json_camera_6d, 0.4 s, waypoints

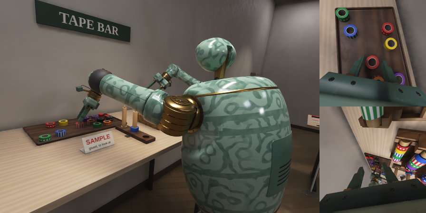R -62 -108 1160, -75 66 -5, 62 68 -38, 52. L -416 60 900, -51 86 -6, -48 -22 85, 50. Base. Camera 345, 8 -97 -22
{"right": {"position": [-0.062, -0.108, 1.160], "rotation": [0.217, 0.321, 0.922, 0.624, 0.681, -0.384], "gripper": 0.052}, "left": {"position": [-0.416, 0.060, 0.900], "rotation": [-0.713, -0.460, -0.529, -0.485, -0.222, 0.846], "gripper": 0.050}, "base": [0.000, 0.000, 0.000]}

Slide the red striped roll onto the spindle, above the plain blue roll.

{"right": {"position": [-0.061, -0.109, 1.160], "rotation": [0.217, 0.321, 0.922, 0.623, 0.681, -0.383], "gripper": 0.052}, "left": {"position": [-0.419, 0.089, 0.908], "rotation": [-0.713, -0.460, -0.530, -0.485, -0.223, 0.846], "gripper": 0.051}, "base": [0.000, 0.000, 0.000]}
